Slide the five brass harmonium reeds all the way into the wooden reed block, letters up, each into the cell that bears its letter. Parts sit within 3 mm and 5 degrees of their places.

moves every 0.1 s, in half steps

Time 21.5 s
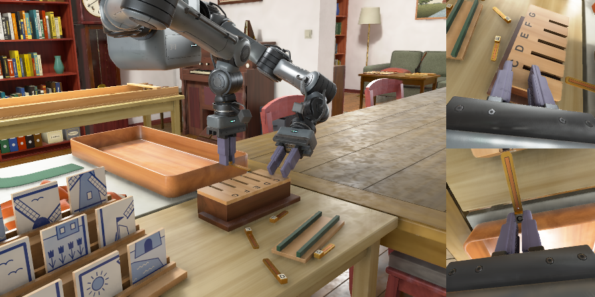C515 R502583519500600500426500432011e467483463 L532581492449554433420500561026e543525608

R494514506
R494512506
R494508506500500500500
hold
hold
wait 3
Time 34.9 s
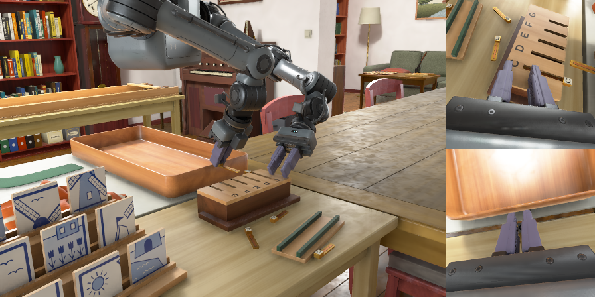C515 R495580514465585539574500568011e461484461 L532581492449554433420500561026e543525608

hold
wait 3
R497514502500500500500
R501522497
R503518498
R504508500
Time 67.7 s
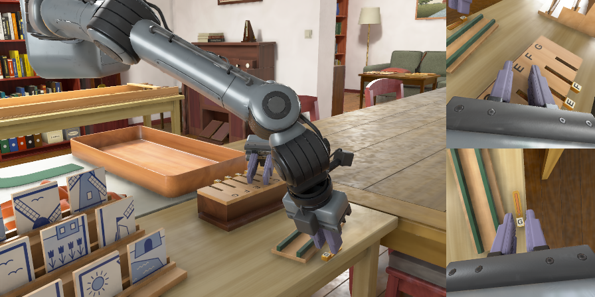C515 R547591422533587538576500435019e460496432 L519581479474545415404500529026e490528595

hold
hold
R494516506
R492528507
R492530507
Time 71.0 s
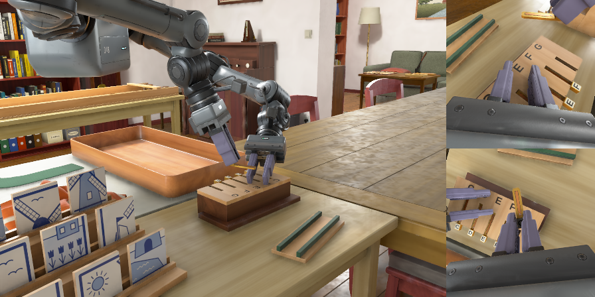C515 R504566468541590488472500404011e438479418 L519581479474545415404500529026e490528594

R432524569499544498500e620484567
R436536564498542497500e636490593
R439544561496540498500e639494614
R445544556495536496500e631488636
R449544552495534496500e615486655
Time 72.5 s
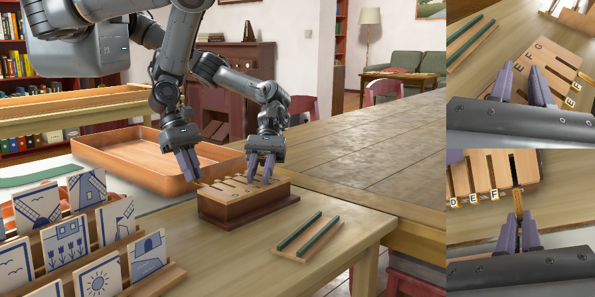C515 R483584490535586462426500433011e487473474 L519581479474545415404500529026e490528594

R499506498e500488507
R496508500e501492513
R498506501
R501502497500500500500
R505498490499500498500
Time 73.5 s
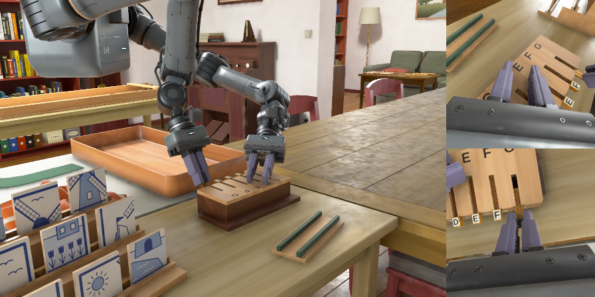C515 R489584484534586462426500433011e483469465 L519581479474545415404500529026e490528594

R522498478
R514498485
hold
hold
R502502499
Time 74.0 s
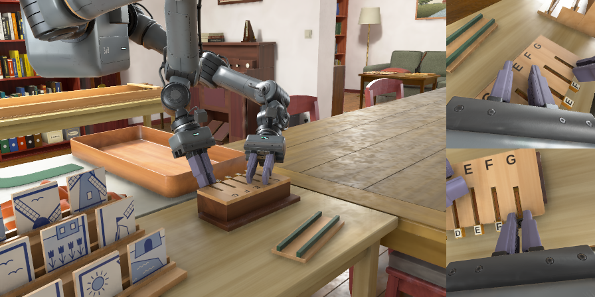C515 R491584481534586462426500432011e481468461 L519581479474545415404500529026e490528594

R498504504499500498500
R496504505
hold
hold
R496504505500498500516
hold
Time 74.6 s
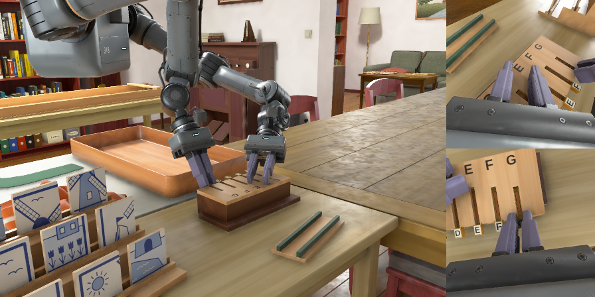C515 R491584481535585462426500432011e482469463 L519581479474545415404500529026e490528594

hold
hold
hold
R493502504501500502500
R493500504 L489544513
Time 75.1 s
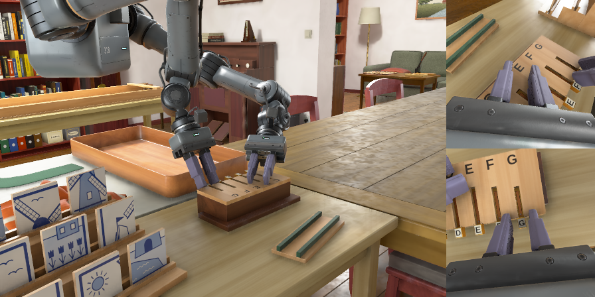C515 R491584481535586462426500432027e482469462 L519581479474545415404500529026e490528594

R491490505 L495526508
R487476510 L499504503
R486462515 L501486506
R486452515 L504468514
R489456513 L513454529
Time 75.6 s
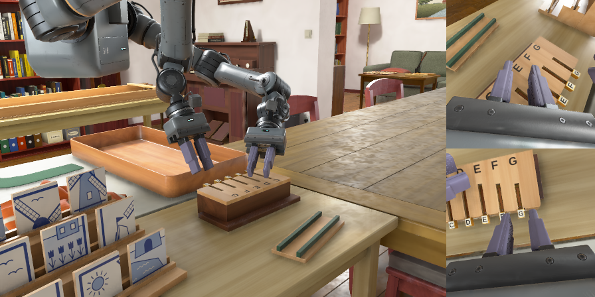C515 R488575484535586462427500432027e480463463 L520576481475549417404500529026e492526596

R492470510 L513448541
R494486506 L513454541
R498498501 L508468533
L505484516
hold
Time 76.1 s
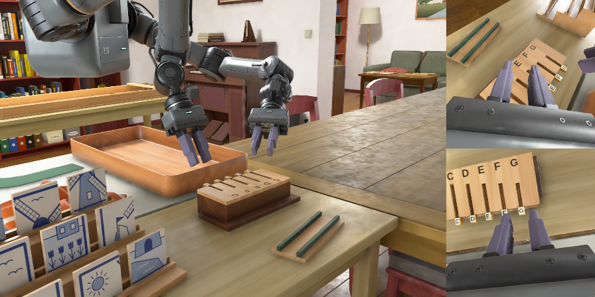C515 R487572485535586462427500432027e480459464 L523567489475550417404500529026e495524607

hold
hold
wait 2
R502500499
R505498497
hold
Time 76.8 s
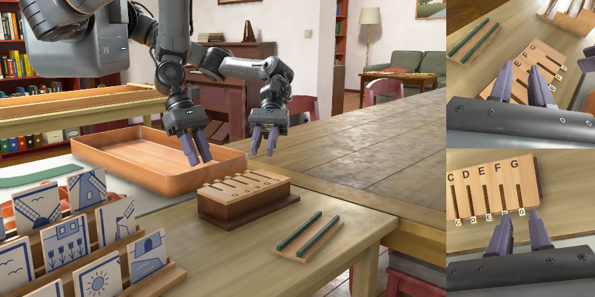C515 R488571485535586462427500432027e480459463 L523567489475550417404500529026e495524606

hold
hold
hold
hold
hold
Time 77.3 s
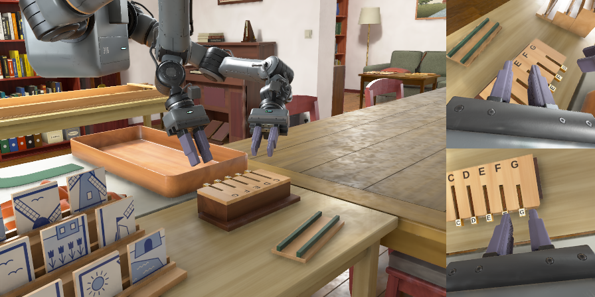C515 R488571485535586462427500432027e479459463 L523567489475550417404500529026e495524606

hold
hold
hold
hold
hold
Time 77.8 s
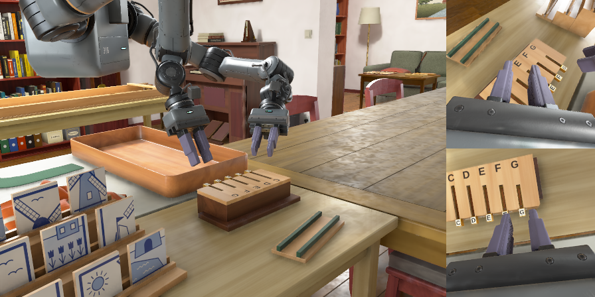C515 R488571485535586462427500432027e479459463 L523567489475550417404500529026e495524606

done
